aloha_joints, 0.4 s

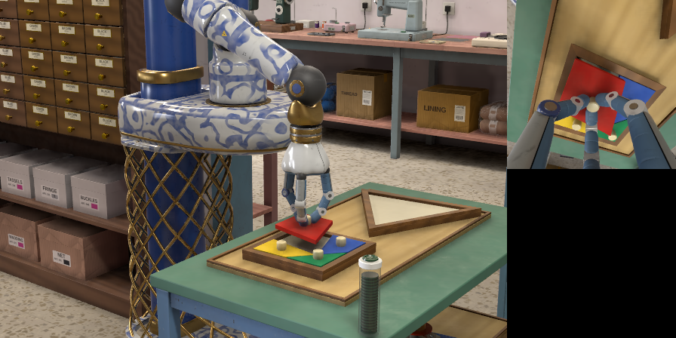R joints -107 -70 -122 91 -68 60 13, 474 -303 73, 0 -1 -100, 99 -11 0, 12, tips 0 -12 146, 13 8 146, -13 7 147. Torso joints 525. Base. Camera 1363 -1557 578, -61 75 -26, 78 63 -1
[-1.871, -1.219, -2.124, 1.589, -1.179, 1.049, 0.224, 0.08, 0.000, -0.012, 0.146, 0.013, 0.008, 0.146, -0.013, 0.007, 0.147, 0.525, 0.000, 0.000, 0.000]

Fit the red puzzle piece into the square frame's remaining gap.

[-1.874, -1.218, -2.128, 1.588, -1.186, 1.046, 0.223, 0.00, 0.000, -0.001, 0.140, -0.002, -0.001, 0.137, 0.003, -0.002, 0.138, 0.525, 0.000, 0.000, 0.000]
